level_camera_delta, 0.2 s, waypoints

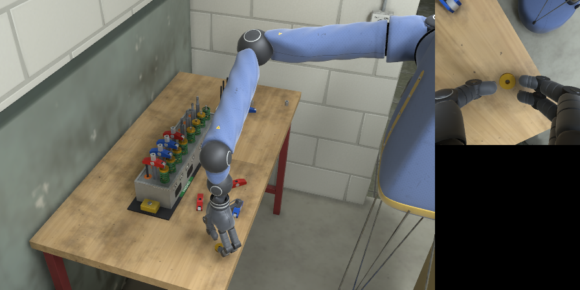R 12 1141 997, 1 100 0, 54 -1 -84, 35, tips 0 -30 158, 15 28 160, -15 28 160. Base. Camera 1162, 0 60 80, 100 0 0

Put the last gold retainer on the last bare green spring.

R500519500500500500499t500500500i500500500m500500500 B500500500
